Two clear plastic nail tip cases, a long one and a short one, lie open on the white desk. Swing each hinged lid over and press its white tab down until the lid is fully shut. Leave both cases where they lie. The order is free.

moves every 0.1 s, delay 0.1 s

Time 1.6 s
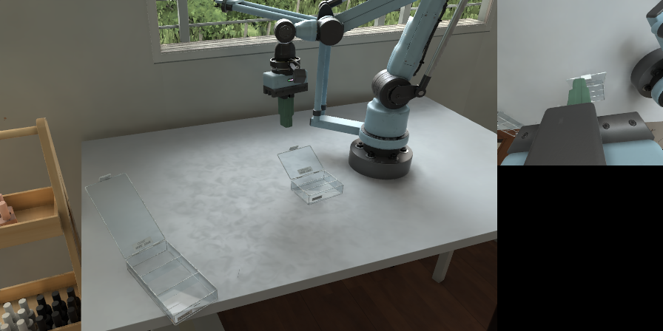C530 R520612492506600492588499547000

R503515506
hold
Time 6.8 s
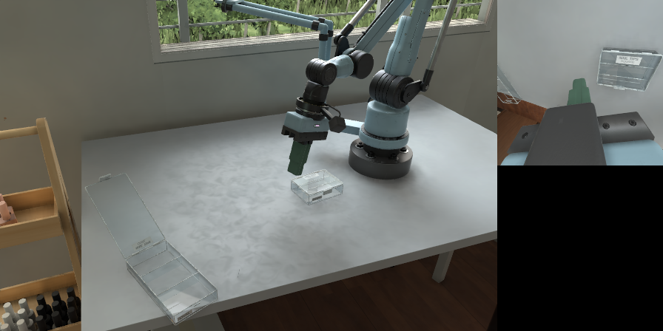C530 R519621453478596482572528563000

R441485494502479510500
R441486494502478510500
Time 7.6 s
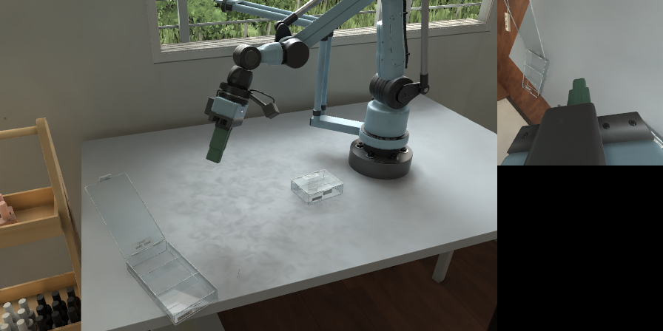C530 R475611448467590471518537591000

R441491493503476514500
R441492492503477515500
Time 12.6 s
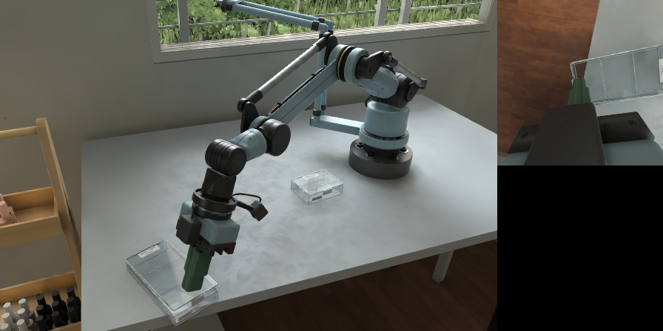C530 R473630376473592471436506577000

R500505500
R500504500
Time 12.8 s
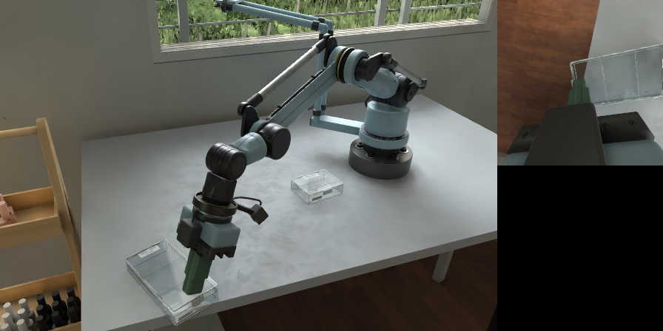C530 R473632376473592471436506577000

R500504500
R500505500
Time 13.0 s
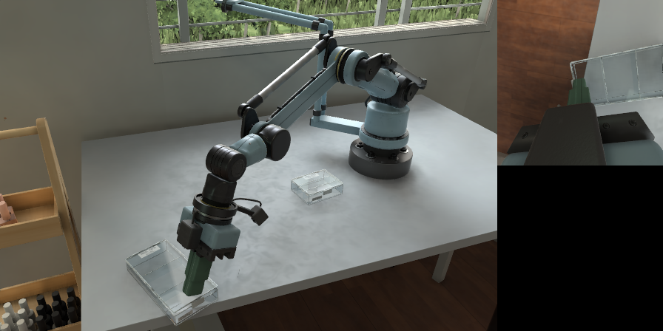C530 R473632376474592471436506577000

R500505500
R500505501
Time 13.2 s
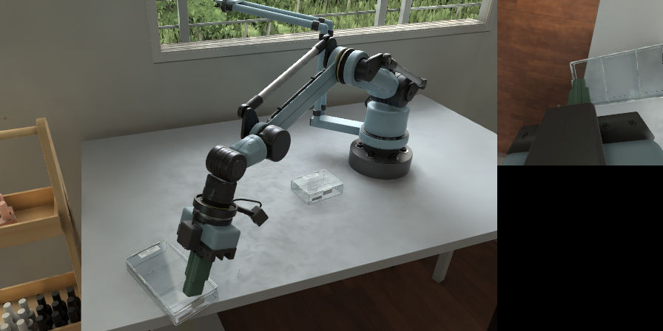C530 R473633376473592471436506577000

R500504501
R500504501
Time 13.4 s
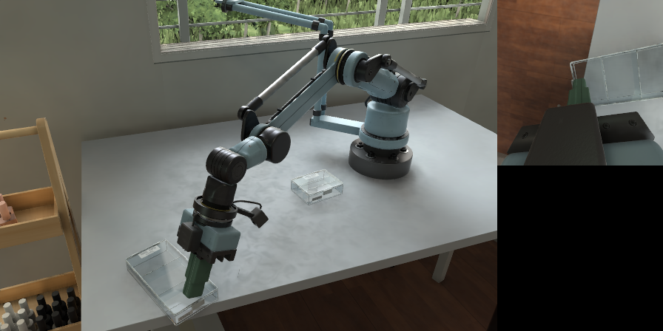C530 R473633376473592471436506577000

R500505501
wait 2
R500495501
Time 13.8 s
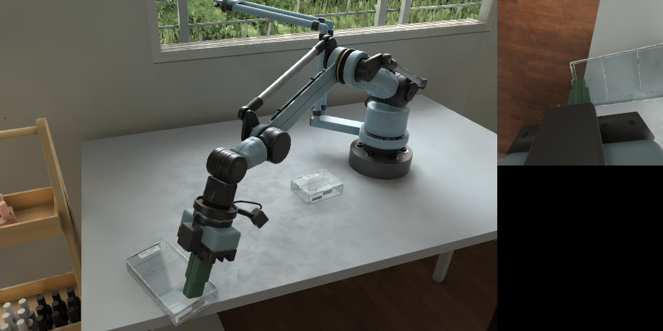C530 R473633376473592470436506577000

R501483502501500499540
R504465505500500500540
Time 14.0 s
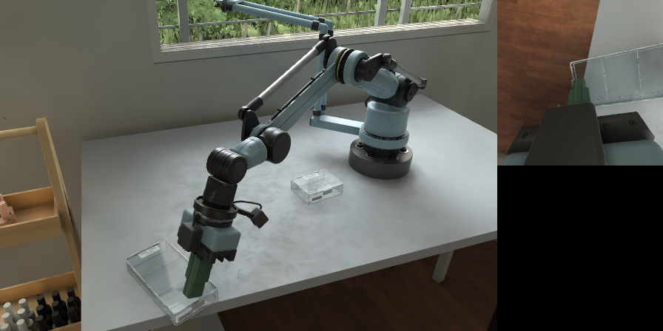C530 R474633376473592471436506577000

R509452510500500500540
R514446516500500500540
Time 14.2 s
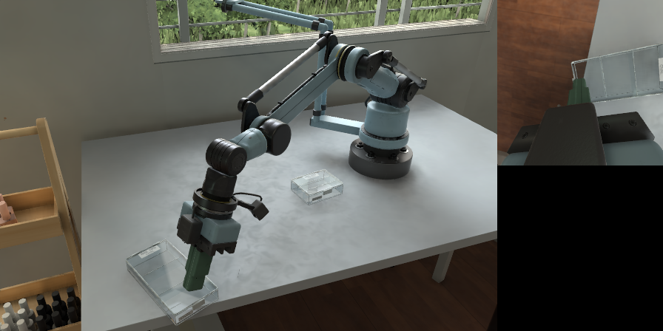C530 R474628377474592471436506577000

R517449519500500500540
R515461517500500500540
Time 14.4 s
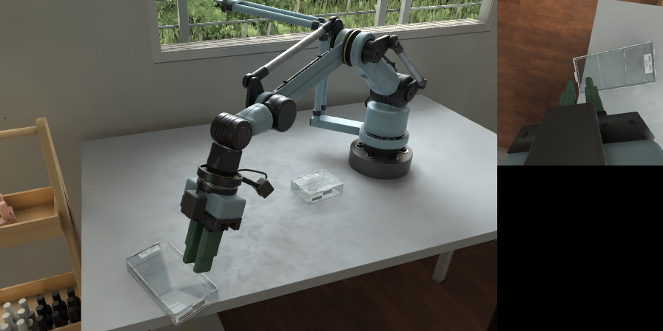C530 R476618380474592471436506577028

R511473512500500500540
R505487506500500500538
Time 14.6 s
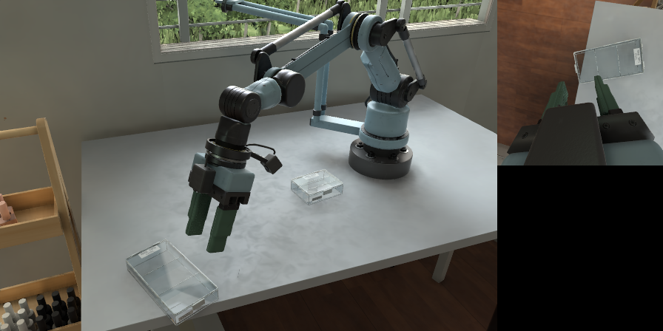C530 R480609383474592471436506577056

R502495502
hold
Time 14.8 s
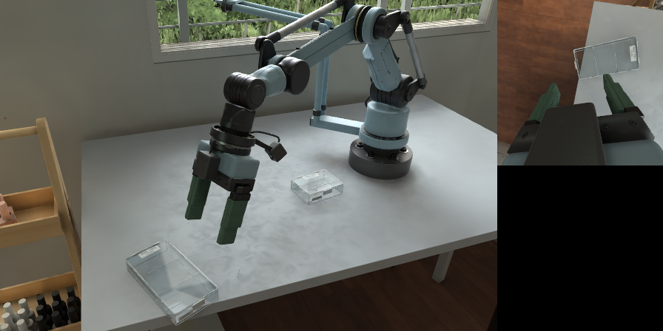C530 R481606385474592471436506577085

hold
hold
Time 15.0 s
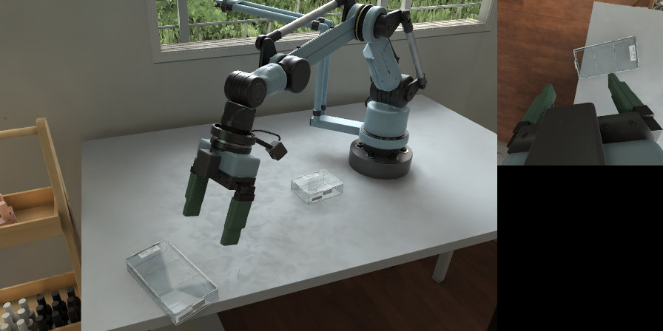C530 R481606385474592471436506577094

hold
hold
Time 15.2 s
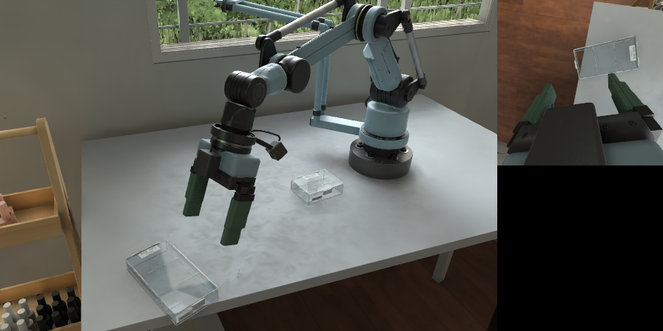C530 R481606385474592471436506577094

hold
hold
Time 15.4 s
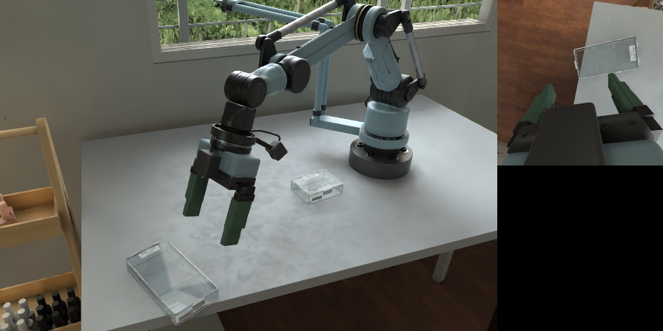C530 R481606385474592471436506577094

hold
hold
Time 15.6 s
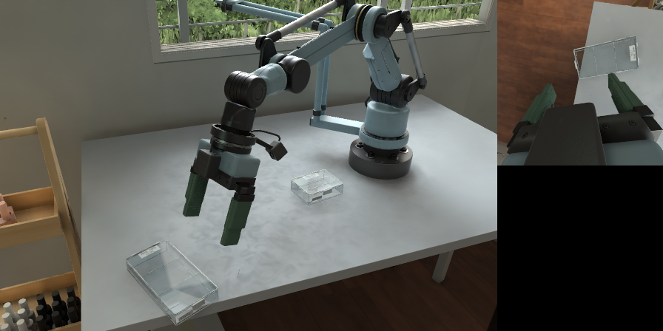C530 R481606385474592471436506577094

done
